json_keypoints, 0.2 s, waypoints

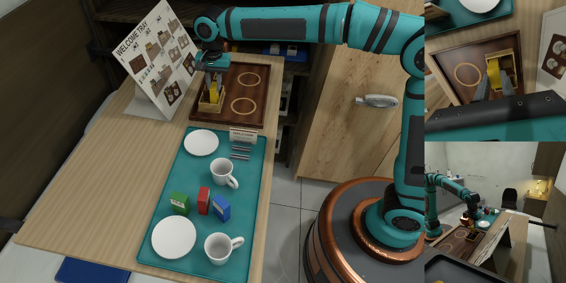R 778 -139 108, -1 0 -100, 100 6 -1, 23. Camera 544 644 727, 20 -64 -74, -96 -27 -4
{"arm": {"points": [779.3, -138.8, 227.7, 756.7, -140.2, 107.9, 799.8, -137.6, 107.6]}}

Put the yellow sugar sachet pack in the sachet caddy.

{"arm": {"points": [779.3, -139.4, 209.9, 757.8, -140.8, 90.1, 798.7, -138.3, 89.7]}}
